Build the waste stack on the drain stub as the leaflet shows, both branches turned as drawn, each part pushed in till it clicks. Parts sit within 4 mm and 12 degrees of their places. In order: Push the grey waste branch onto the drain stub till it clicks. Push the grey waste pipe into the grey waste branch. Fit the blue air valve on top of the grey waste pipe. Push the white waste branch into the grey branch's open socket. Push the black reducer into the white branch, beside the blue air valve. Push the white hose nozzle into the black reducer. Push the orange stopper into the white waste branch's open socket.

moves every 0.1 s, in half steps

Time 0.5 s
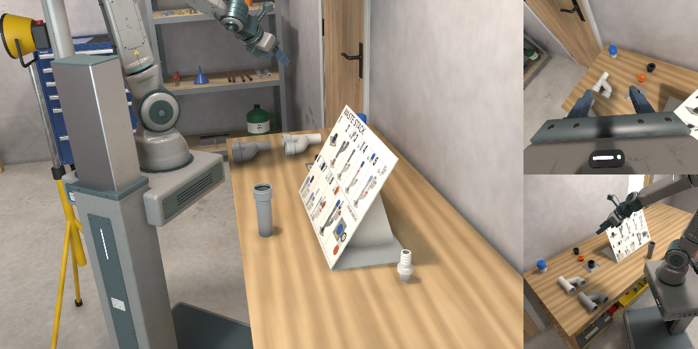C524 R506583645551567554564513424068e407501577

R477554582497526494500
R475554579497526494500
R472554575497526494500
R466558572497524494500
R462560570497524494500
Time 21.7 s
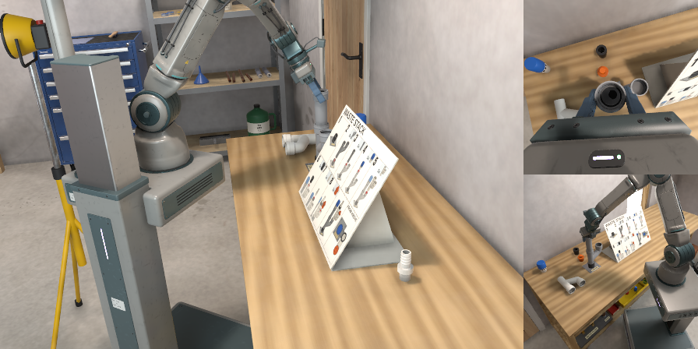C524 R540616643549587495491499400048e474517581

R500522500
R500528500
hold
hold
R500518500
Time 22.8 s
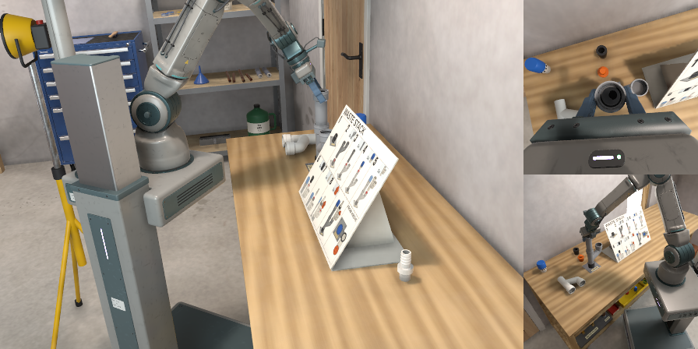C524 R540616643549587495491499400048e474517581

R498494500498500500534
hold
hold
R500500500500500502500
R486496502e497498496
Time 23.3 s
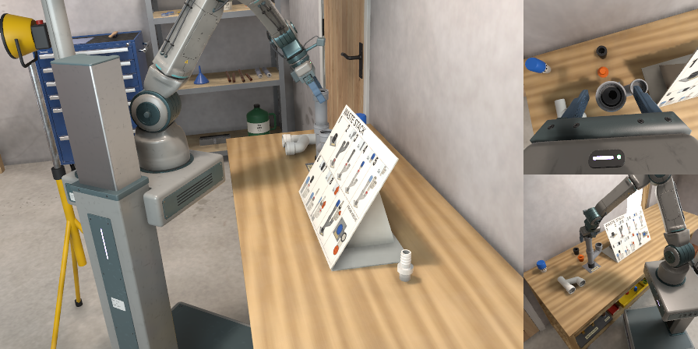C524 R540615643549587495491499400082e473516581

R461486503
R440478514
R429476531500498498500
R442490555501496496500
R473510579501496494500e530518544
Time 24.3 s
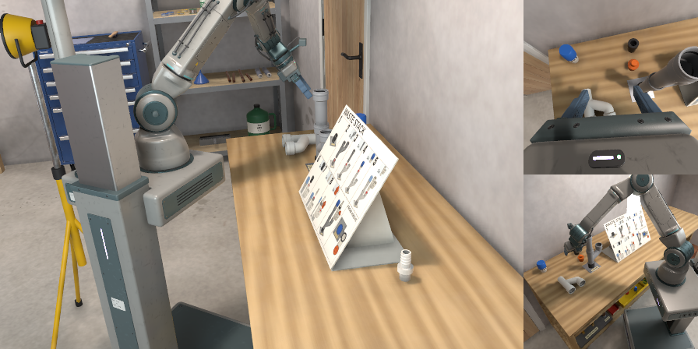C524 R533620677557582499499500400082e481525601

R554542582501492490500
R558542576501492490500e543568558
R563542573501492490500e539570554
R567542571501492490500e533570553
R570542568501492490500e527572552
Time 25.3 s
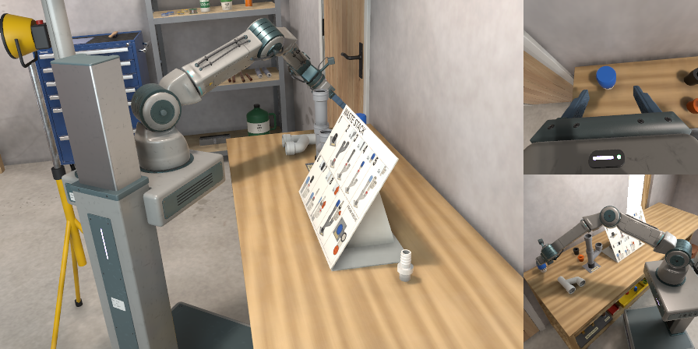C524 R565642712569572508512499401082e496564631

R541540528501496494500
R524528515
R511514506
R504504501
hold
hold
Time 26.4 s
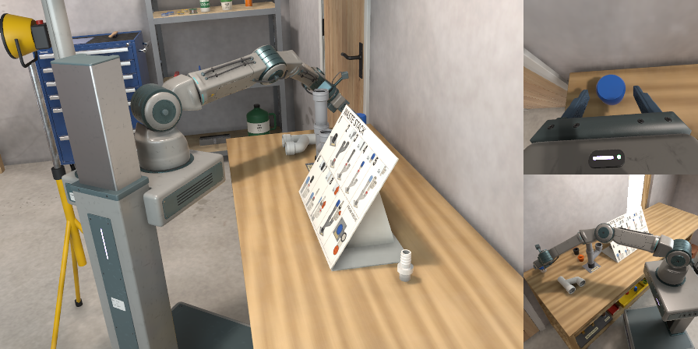C524 R580658717570570509514499401082e496586639

R530530504
R516518502
R508508501
hold
R500500500
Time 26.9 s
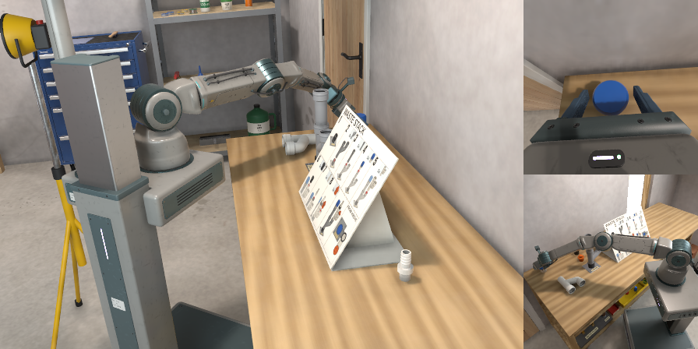C524 R584663717571570509514499401082e495595642

hold
hold
R500500500500500500460
R500500500500500500460
R500500500500500500460
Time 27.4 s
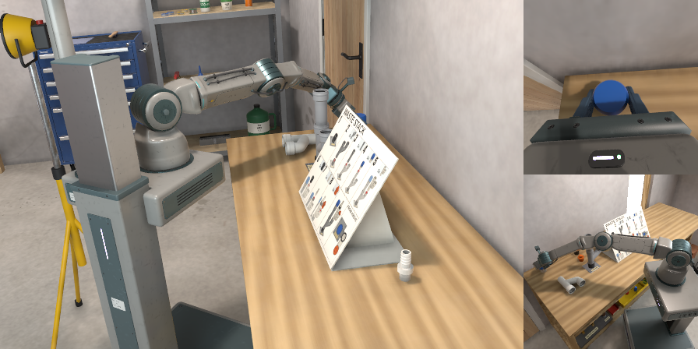C524 R584663717571570509514499401055e495595642

R500500500500500500490
R498494500500500500490
R488468498500500500490
R478438495
R468412486
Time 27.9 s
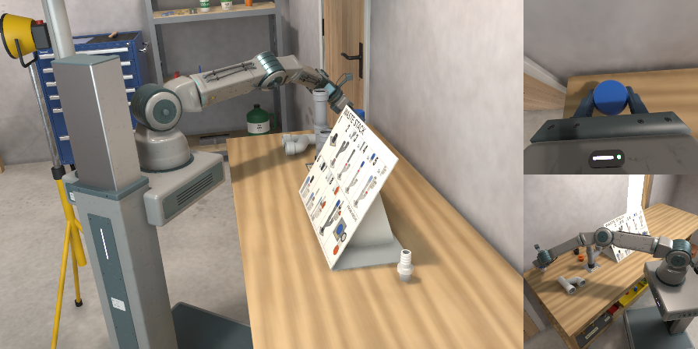C524 R582657717571570509514499401054e496587640

R459404474
R455406460500498500500
R453414445
R450420437e496394427
R448424433
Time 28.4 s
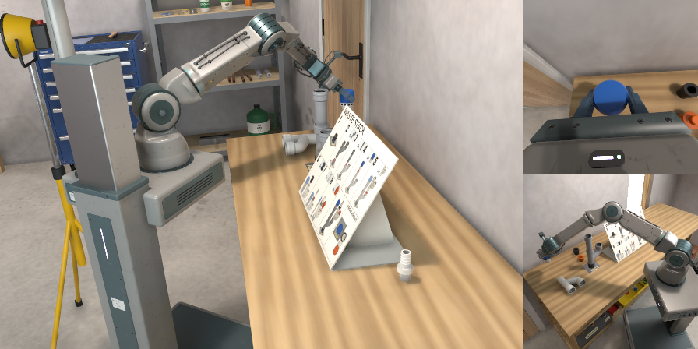C524 R570633706571570510515500401054e497557624

R449426431
R446428432500498500500
R444430432
R443432430500498502500
R441434430
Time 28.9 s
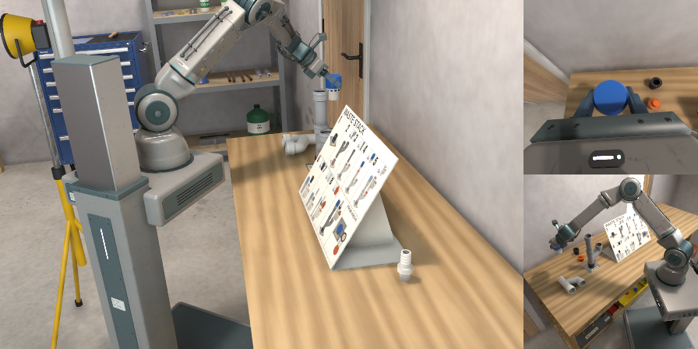C524 R556615687571570512516500401054e488532607

R439436429
R435440429498498500500e430428438
R433444429
R431450428500498502500
R427452430500498502500
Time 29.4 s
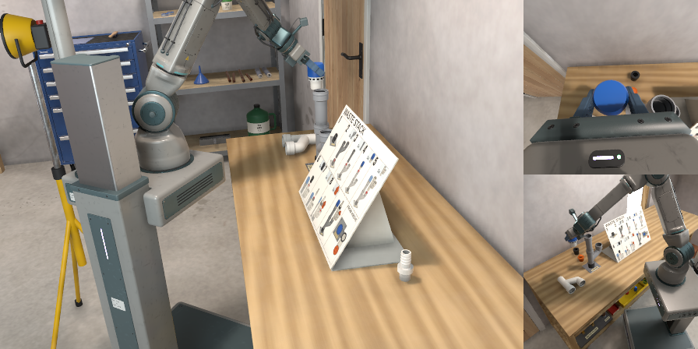C524 R539599668570570513517500402054e467513591

R423458429
R424466431500498502500
R437474443
R451482457
R471490476
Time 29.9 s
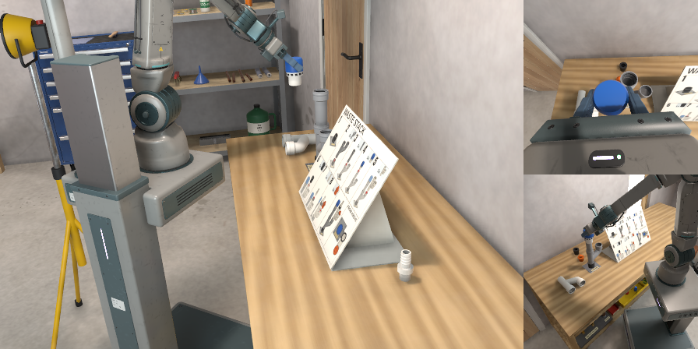C524 R521590652570570514519501402054e432501588

R487496490
R499498496
hold
hold
hold
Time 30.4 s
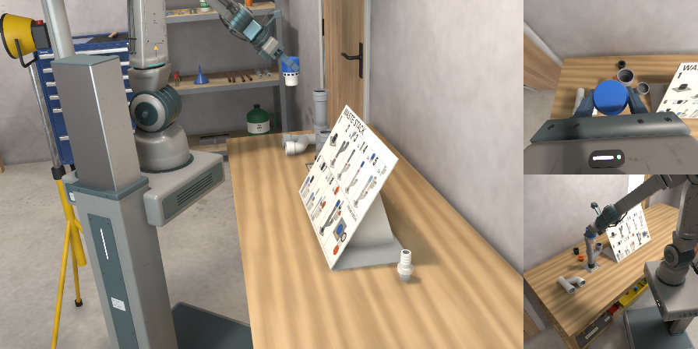C524 R520590650569571514519501402054e427501589

R500500500
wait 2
R523500493
R546502486500500498500
R563502482
R565502482
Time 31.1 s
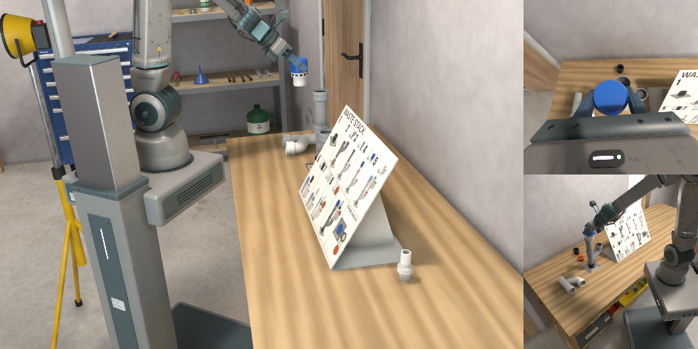C524 R528590648570570514519501402054e434501587

R563500482e560510476
R561502480
R548510484
R531518492
R515522496500500498500
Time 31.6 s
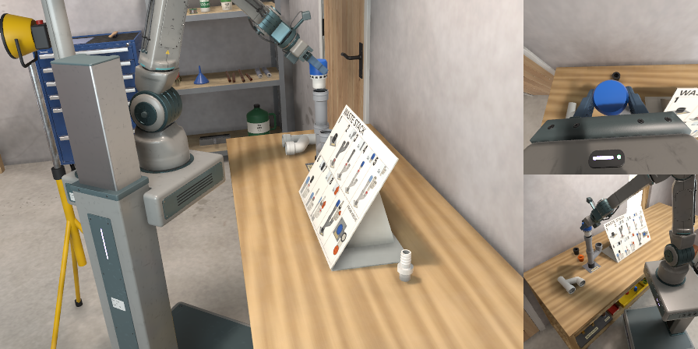C524 R541592644570570514519500402054e448505582

R504520499
R500520500
R498522500
R500526500
R502526500
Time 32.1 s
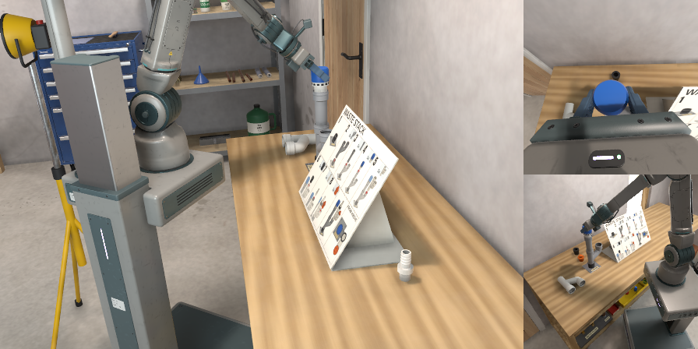C524 R542599644570570514519500402054e453506582

R500522500
R500518500
R500512500
R500508500
hold
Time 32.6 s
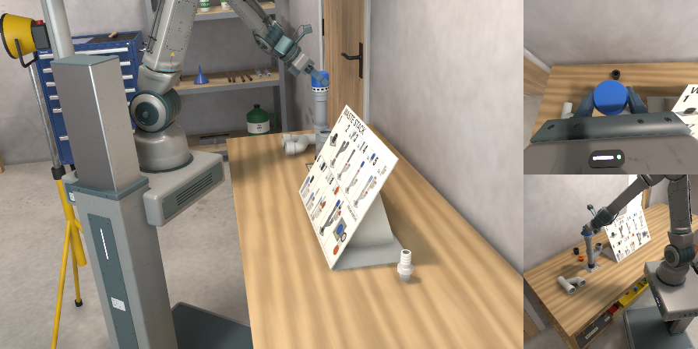C524 R542602644571569514519500402054e456507583

hold
R500512500
R500518500
R500524500
R500528500
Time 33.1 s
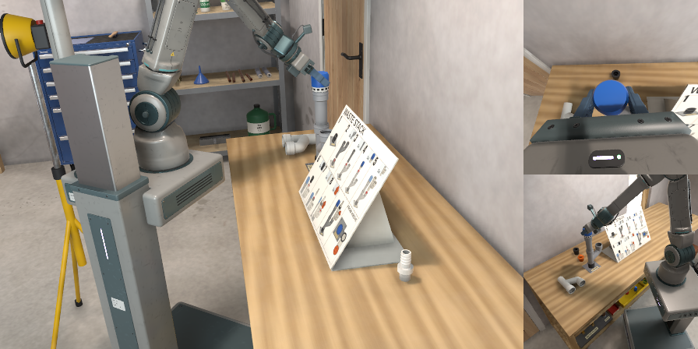C524 R542602644571569514519500402054e456507583

hold
hold
R500520500
R500510500
R500502500
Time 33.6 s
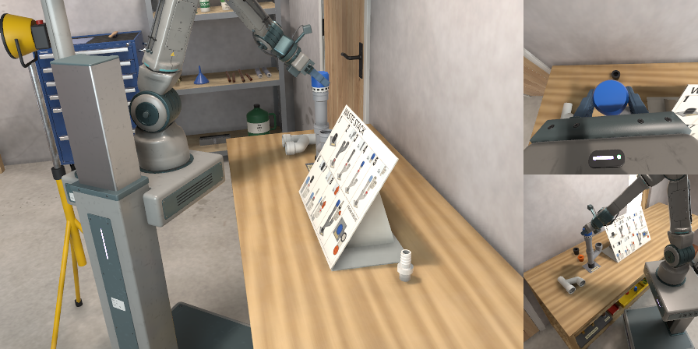C524 R542602644571569514519500402054e455507583

R500496500
R500494500
hold
hold
R498494500500500502517
hold
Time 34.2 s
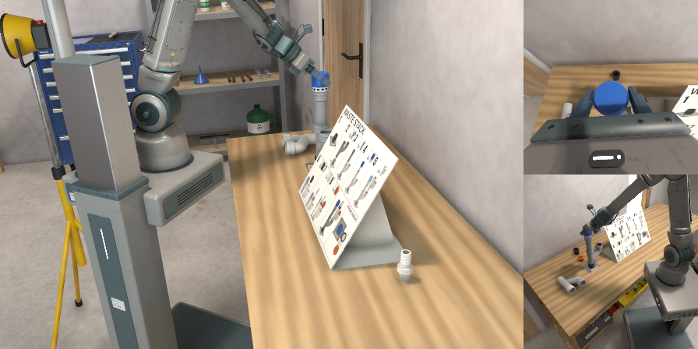C524 R542601644571569514519500402071e455507583

hold
hold
R496502499
R473494494
R445486489
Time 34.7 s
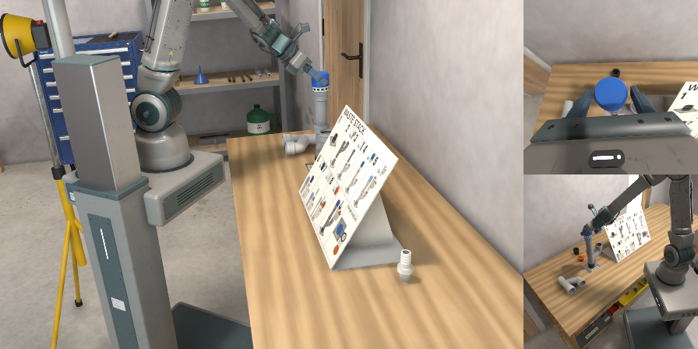C524 R540601643570570514519500402071e452506583

R422486494500500498500
R416498507
R435530532501502496500e503500508
R457558553501504494500e588522504
R473574567501504494500
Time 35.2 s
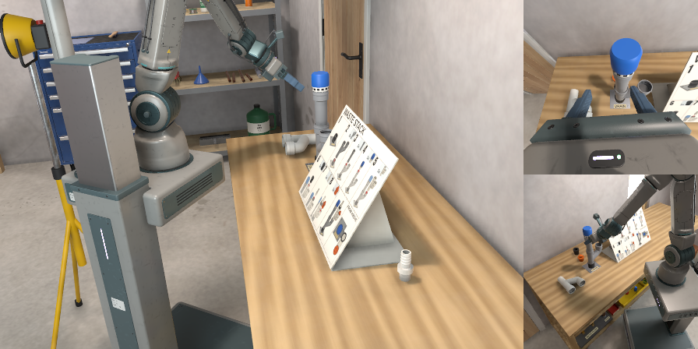C524 R522607650573567513517501401071e446504586

R474574571501504492500
R470572573501504492500
R472572571501504494500
R475574569501502494500
R475574569501502494500e573580586
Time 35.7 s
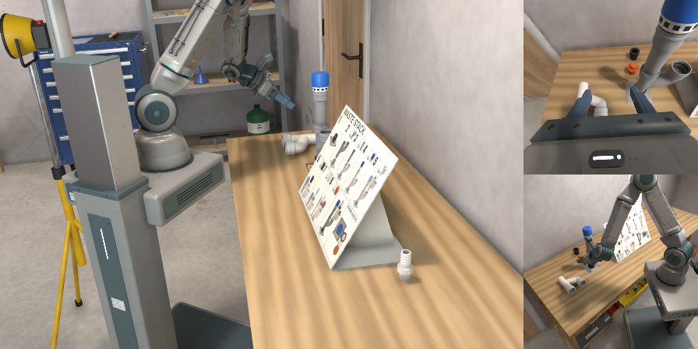C524 R515627669577562511514500401071e476521603

R472574571501502496500e559584589
R474572571501502496500
R474572571501502496500
R476572572503502496500
R479570568
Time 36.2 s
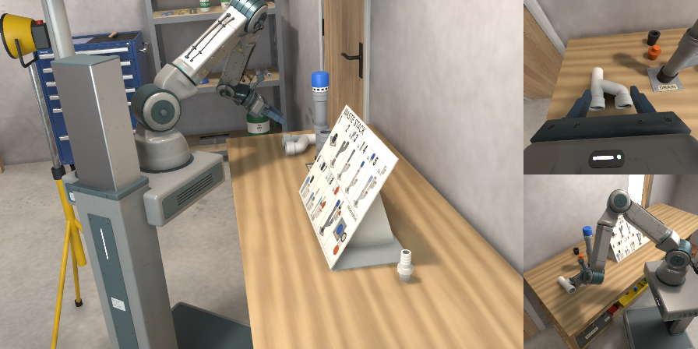C524 R508646688580559510512500401071e486543627

R479566564500500498500
R483554550e501564555
R489540537500500498500e501550536
R496522518
R497510506
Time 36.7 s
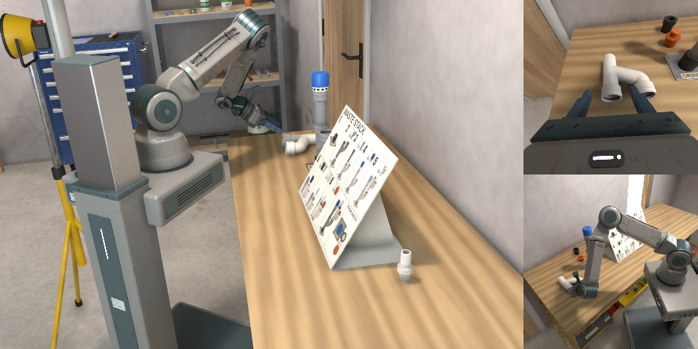C524 R505657698581558510512500401071e486557640

R498502502
hold
hold
R512518502
R524538503
R532552504500500502500
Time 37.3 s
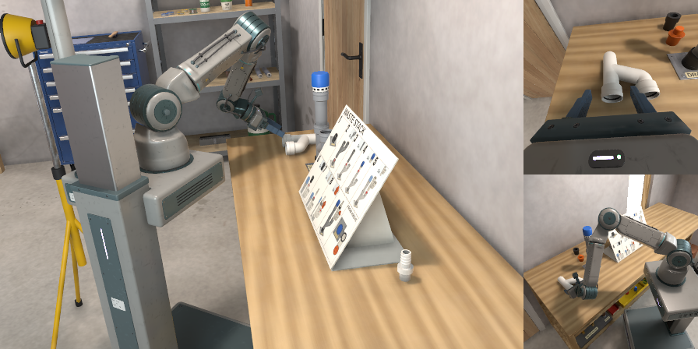C524 R506660699581558510512500401071e487560641

R532552504
R526544501
R520532503
R510518501
R506508501
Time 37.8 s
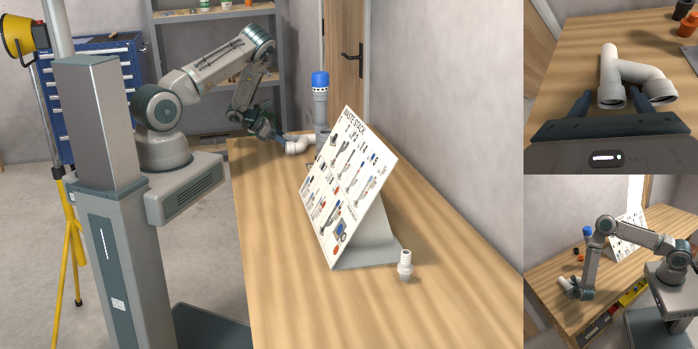C524 R513672700580559510512500401071e489568642

hold
hold
hold
R498500500500500500460
R500500500500500500460
R500500500500500500460
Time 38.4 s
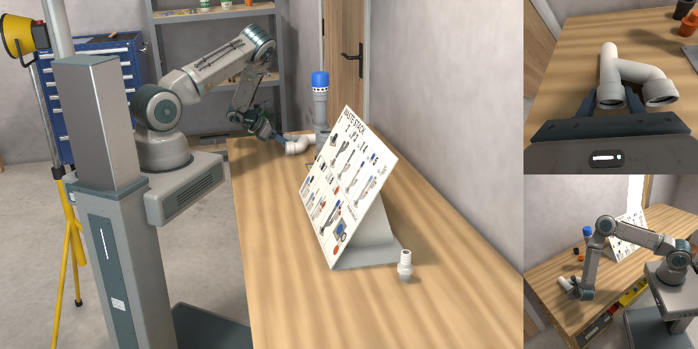C524 R513672700580559510512500401048e489569643

R500500500500500500490
R498482498500500500490
R499452496502502502490
R498422488505506505500
R494408471509514509500e503424448
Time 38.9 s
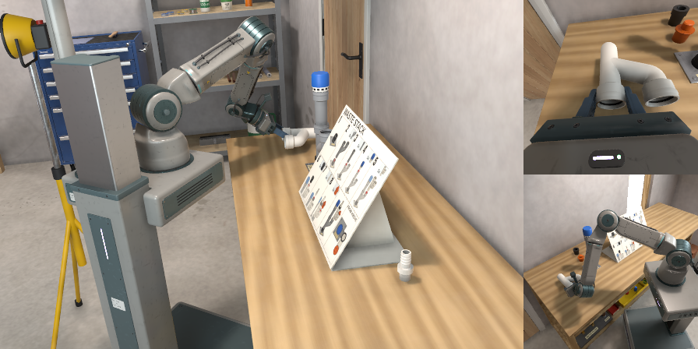C524 R513663699579560510510502401048e489561639

R492412457512520516500
R489424448513526520500
R487436444515528520500
R485440444515528520500
R485442444515528522500
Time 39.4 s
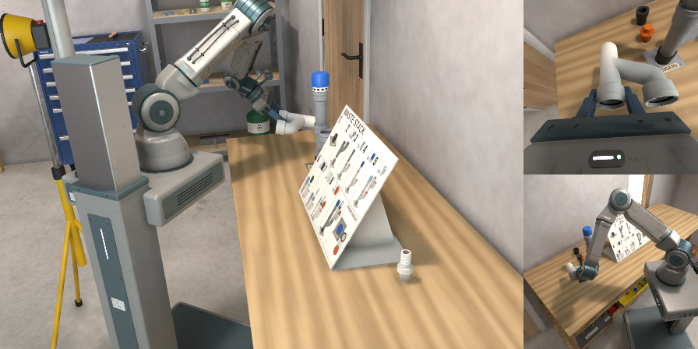C524 R510643685569572502487515402048e489542621

R487442444517528522500
R487444446517528522500e489448418
R489444446515526522500e487452418
R491446444515526522500e481454419
R493448445517528520500e473454418
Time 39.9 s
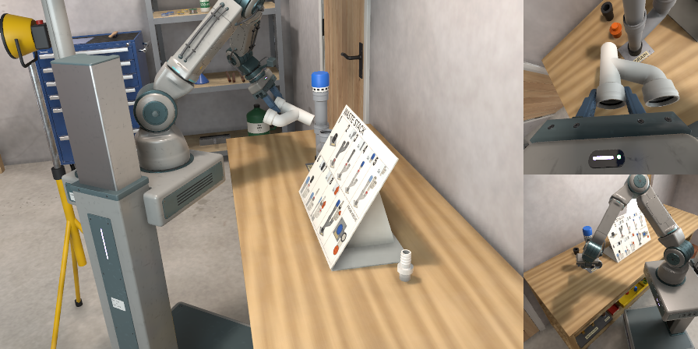C524 R507628671553585499459524412048e485527599

R495450445517528520500e471460417
R495452447515526522500e469466417
R499452447515526522500e469474417
R503454446515528522500e471480417
R505456446517528522500e475486418
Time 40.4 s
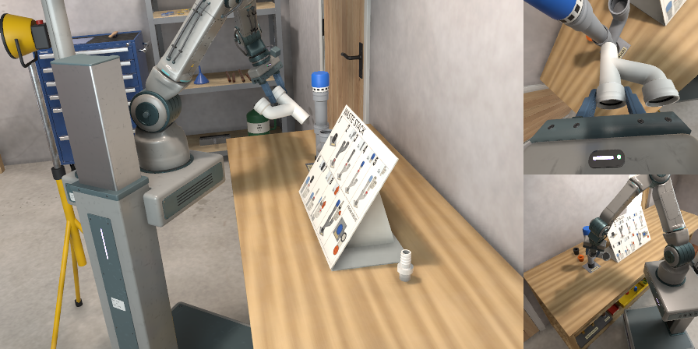C524 R506617658537593501436526427048e477519577

R509460447517528522500e479494418
R513462447515526520500e482502421
R515466446515526520500
R519468446517526522500
R525472447517528522500
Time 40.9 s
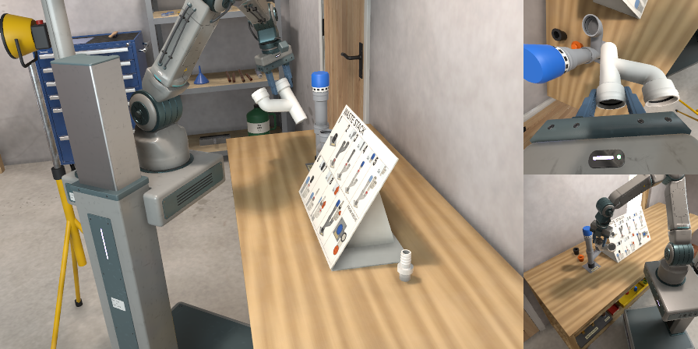C524 R510605642517598511414520453048e472520556

R531476446515528522500
R537482446515526522500
R542486445515526520500
R548492446515526520500e509540445
R545496453514524518500
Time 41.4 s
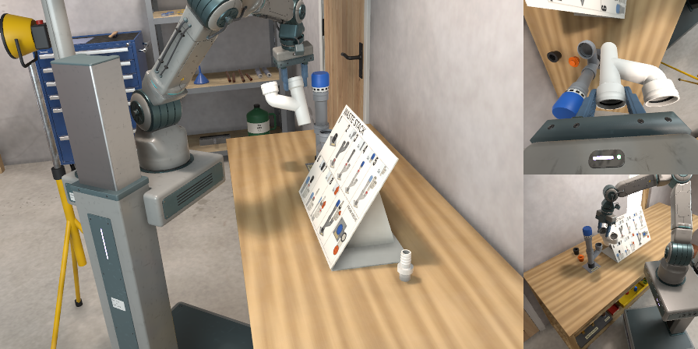C524 R520601627502597523403507478048e473528540

R537502463512520516500
R524504473509514511500
R512504487
R504502497
R500502500
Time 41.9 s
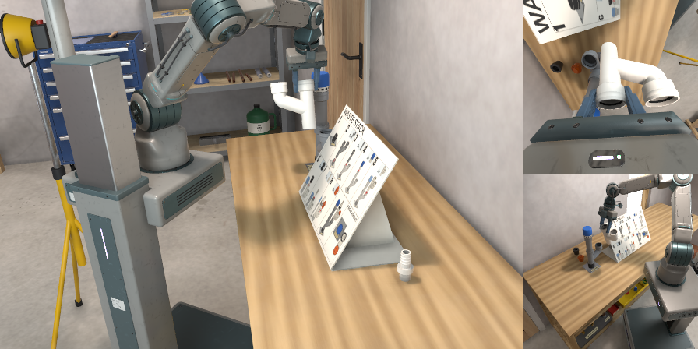C524 R526602621496596529401500488048e474533534

R500502500
hold
hold
hold
hold
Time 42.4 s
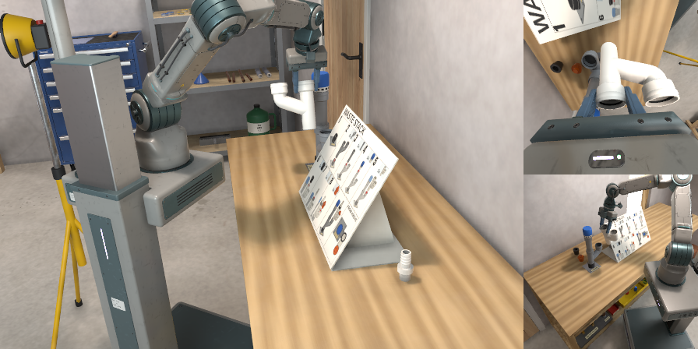C524 R526602621497596529401500488048e474533534

R516500504510500501500
R533500510518500502500
R543500512524500503500
R545500514526500501500
R545500512526502501500
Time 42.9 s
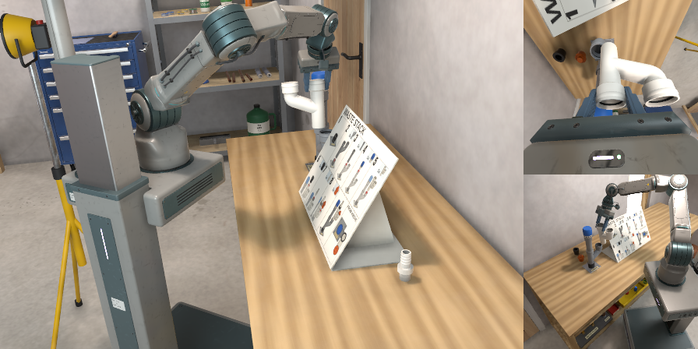C524 R535603624495589546401501488048e480542530

R543502512526502503500
R531512508518500502500
R517522506510500499500
R506524503
R502522500e509518495
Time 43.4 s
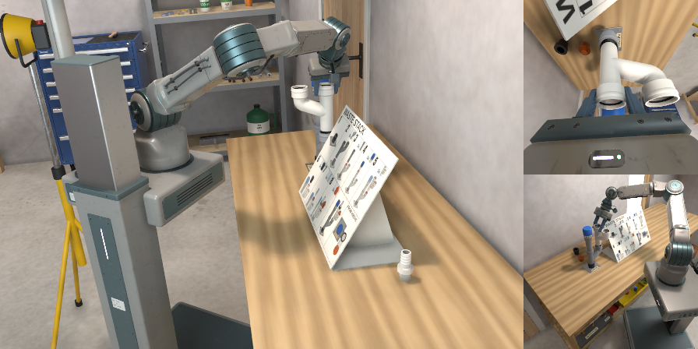C524 R541607625495583556401501489048e484552527

R500522500
R498524500
R498524500
R500524500
R500522500
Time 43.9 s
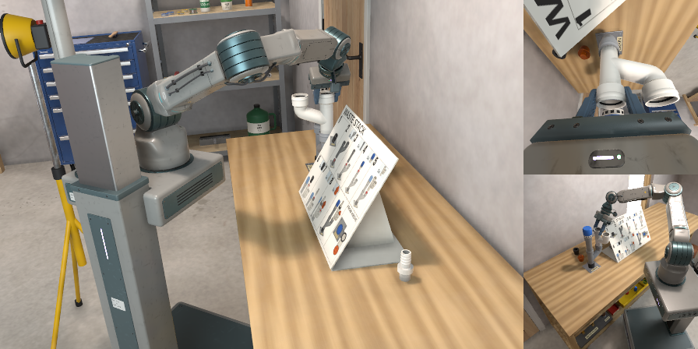C524 R541613626494583556401501489048e486555526

R500518500
R500510500
hold
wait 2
R500510500
R500518500
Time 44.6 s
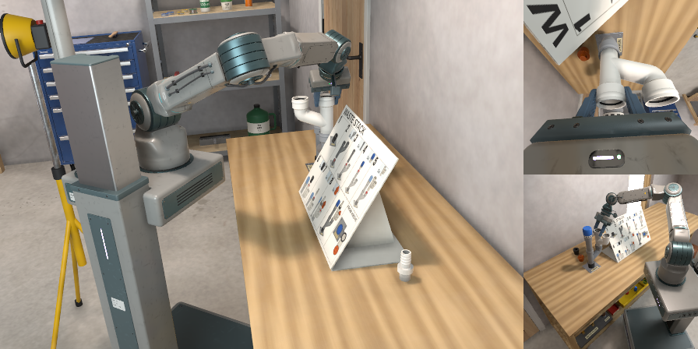C524 R541615625494583556401501489048e486556526

R500522500
R500528500
hold
hold
R500518502
R500510502
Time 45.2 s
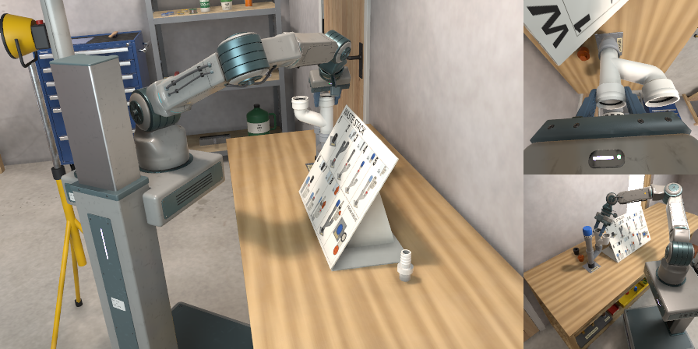C524 R541615625494583556401501489048e486556526

R500502502
R500496502
R500494500
R500494500
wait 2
R500494500500500500522
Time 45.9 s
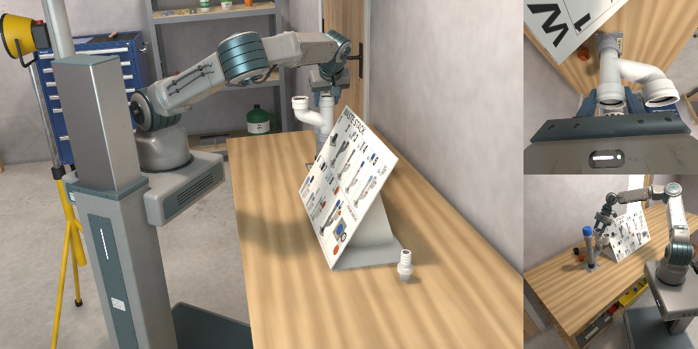C524 R541615625494583556401500489048e486556526

hold
hold
hold
R501488492
R503458480
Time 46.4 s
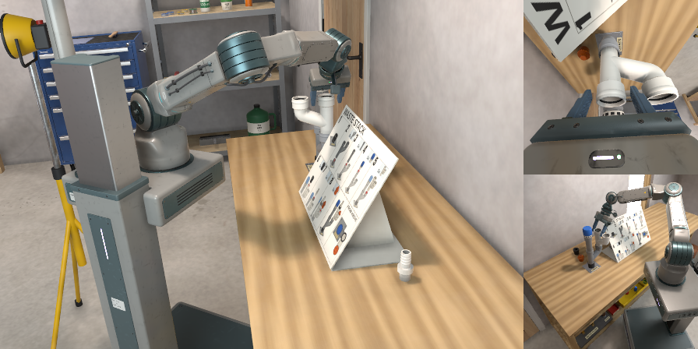C524 R541613625494583556401500489070e486555526

R515436478505506495500
R534432488514514488500
R550440505520518483500e484504482
R556454516523520479500
R557464524523522477500
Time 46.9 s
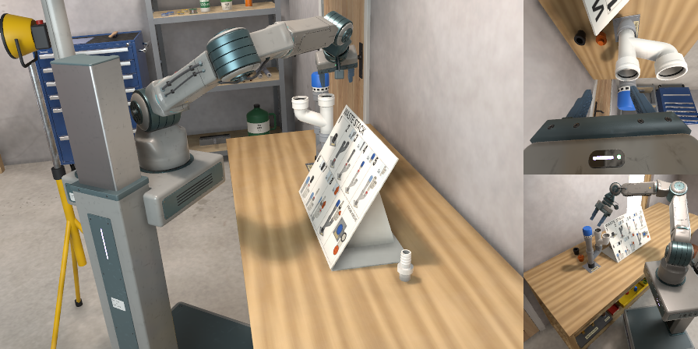C524 R550598623511575566401513502070e481553522

R557468528522522475500
R558468532520522472500
R560470534518520472500
R559474540512518469500
R561480544504516466500
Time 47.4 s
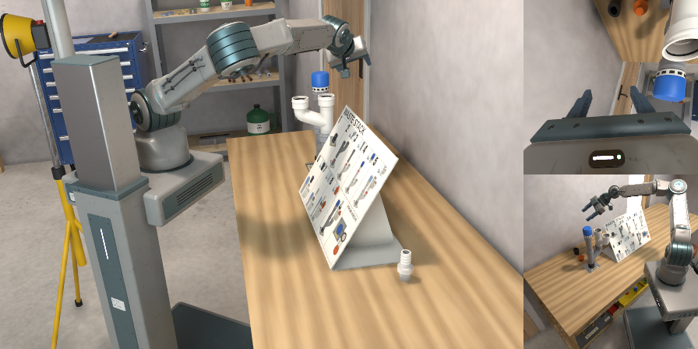C524 R566590632540557572409535523070e481549526

R558486550499514464500
R551494553491510464500
R543502554482506467500
R535508553476504469500
R528514548473502472500
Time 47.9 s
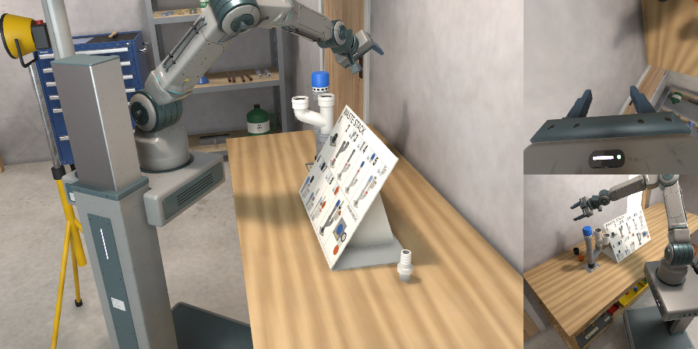C524 R579589646561548563426563523070e482529553

R521514543471500474500
R517516539467498475500
R515516538467498477500
R511518536466500479500
R512520534464500481500
